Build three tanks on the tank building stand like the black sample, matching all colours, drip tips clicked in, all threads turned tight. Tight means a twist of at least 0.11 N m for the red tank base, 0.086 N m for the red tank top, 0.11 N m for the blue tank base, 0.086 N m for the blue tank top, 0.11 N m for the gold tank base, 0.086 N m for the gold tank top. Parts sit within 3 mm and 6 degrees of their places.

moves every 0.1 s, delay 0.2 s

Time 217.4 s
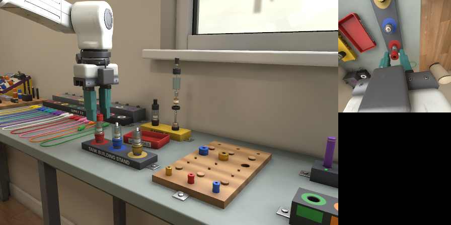C512 R457542412500600500455500411029e435468334

R500500500500442501500
R501500499500442500500
R500499500500443500500e503507497
R500500500500443500500
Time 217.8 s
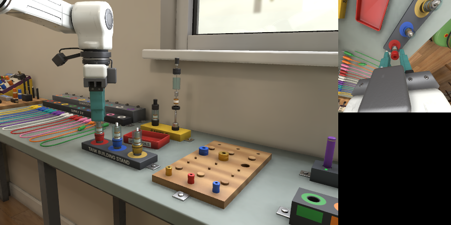C512 R457542412500600500536500407029e436472333

R500500500500442501500
R501500499500442501500
R500499500500442501500e505508497
R500500500500442500500
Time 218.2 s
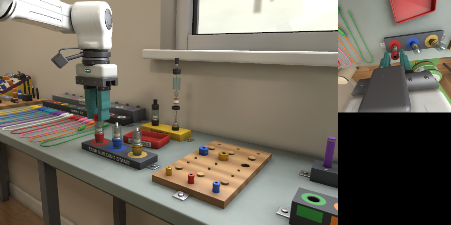C512 R457542412500600500593500464029e438476332

R500500500501442500500
R501500499500442500500e506509497
R500499500500443500500
R500499500500443501500
